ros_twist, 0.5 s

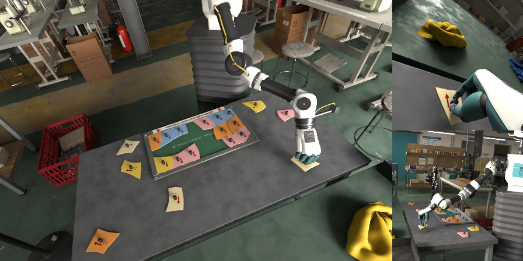R 453 -622 55, 0 0 -100, 34 -94 0, 1, tips 14 34 125, 16 57 126, 7 44 67, -10 40 60, -21 40 54. Base. Camera 289 -1154 737, -32 62 -72, 93 33 -13

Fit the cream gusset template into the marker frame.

twist: {linear: {x: 0.000, y: 0.000, z: 0.025}, angular: {x: 0.00, y: 0.00, z: 0.00}}
gripper: {position: 0.000}
thumb: {thumb_x: 0.000, thumb_y: 0.000, thumb_z: 0.000}
index: {index_x: 0.000, index_y: 0.000, index_z: 0.000}
middle: {middle_x: 0.000, middle_y: 0.000, middle_z: -0.004}
ring: {ring_x: 0.000, ring_y: 0.000, ring_z: 0.000}
little: {little_x: 0.000, little_y: 0.000, little_z: 0.000}
cmd_vel: {linear: {x: 0.000, y: 0.000}, angular: {z: 0.000}}
